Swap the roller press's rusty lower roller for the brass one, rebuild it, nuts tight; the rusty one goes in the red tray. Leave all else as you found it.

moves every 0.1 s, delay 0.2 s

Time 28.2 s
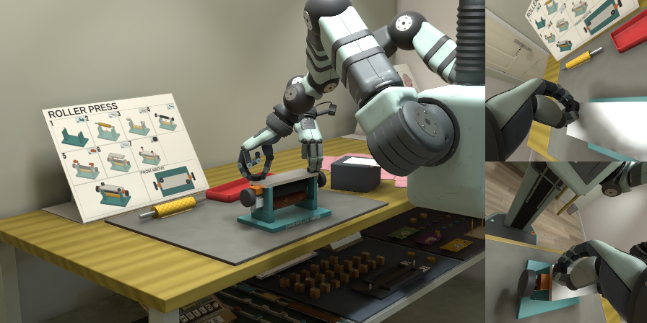C512 R541591646499600499511499401018t513524604i520554605m505556605r492536547e599511655 L507590627500600500600500490018t512475604i520444605m505445605r492464547e541500573

R500498499500545500500t499500500i500501500m500501500 L500498498501544499500t500501500i500499500m500499500
R501497498500553500500t500499500i500501500m500501500 L501497498501553499500i500499500
R501497498500555500500t500496501i500503500m500503500 L501498498500555499500t500503500i500497500m500497500
R501499499500555500500i499503500 L500499498500556500500i500498500
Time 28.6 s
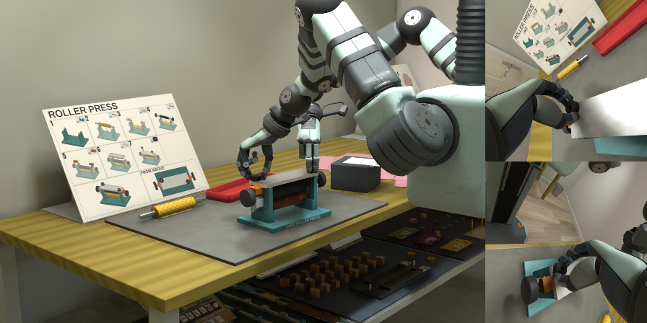C512 R541591646499600500475500403021t513523604i521556605m506558605r492536547e606508657 L507590628500600499590499456022t512477604i520442605m505443605r492464547e534497564

R500500499500554500500r500500501e524488498 L500499499501555499500i500499500m500497499
R500500499500555500500r500499504 L500499499501556499500i500501500m500499500
R500499499500555501500t500499500i500501500r500498505 L500499499501556500500t500501500r500501503
R500499499500554501500t500499500r500498506 L499499499501554500500t501502500i500499500r500502505
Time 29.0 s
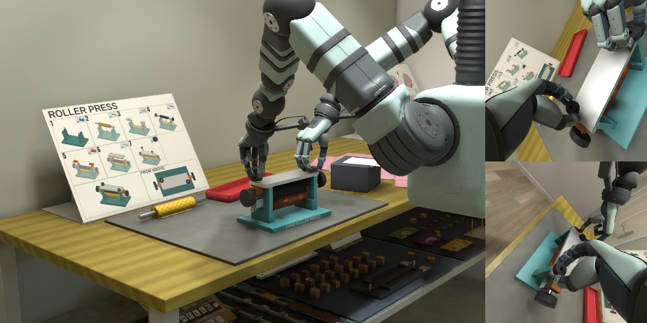C512 R541591646500600500412500452028t513520604i520559605m506561605r492536547e620502658 L507589627500600499529499404027t512480604i520440605m505440605r492464547e519499546

R501500499500553500500e474486469 L500499500500553500500r500502506
R500500499500553500500r500500503e467495473 L500500500500553500500r500501505
R500500500500553501500 L500500500500553499500
R500500500500555501500 L501500500500554499500r500500502
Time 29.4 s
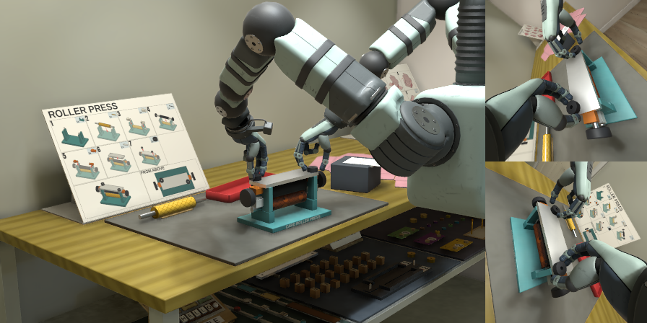C512 R541591645500600500405500531029t513519605i520560605m506561605r492534554e616494647 L507589627500600500450500413029t512481604i520440605m505439605r492466552e512508547

R500500499500556500500t500502500i500498500m500497500e455507457 L501500499500555500500t500498500i500501500m500503499
R500501499500554500500t500505500i500495500m500495500 L501500499500554500500t500496500i500504500m500505499
R501502500500547500500t500505500i500495500m500495500 L502501500499546500500t500496500m500505500
R501501500500529501500t500502500i500497500 L502500500499527500500t500496500i500504500m500499500
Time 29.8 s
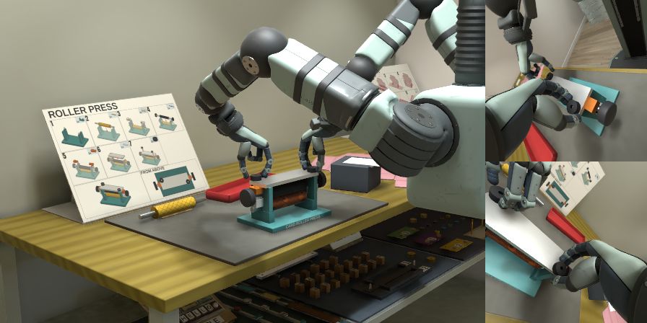C512 R541591645500600500456500590029t513519605i520560605m506560605r492534555e599494630 L506589627500600500403500476029t512481604i520440605m505440605r492466555e512519562

R502500499500505501500t500504499i499499499m500498499 L502499499500504500500t500497500i500499500
R502500499500478500500t501510497i499496499m499496498r500500498 L502499498500478500500i500502499m500502499
R502500499500458499500t501516495i499493498m499493497 L501499497500458500500t501492498i499505499m500506499r500500498
R502499500500448500500r500500498 L502499498500448501500t502486496i499508499m500509498
